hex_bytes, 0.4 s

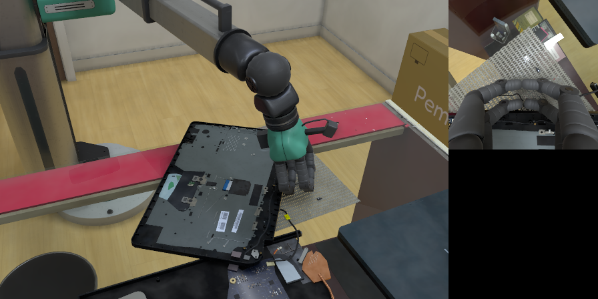R 151 594 645, 32 95 -7, -22 0 -98, 0, tips 18 -8 130, 18 5 130, -18 9 131, -18 -9 131. Camera 602, 0 62 79, 100 0 0

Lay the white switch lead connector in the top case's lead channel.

8118037C27F58D27FCFFF800800800800800800800800800800800800
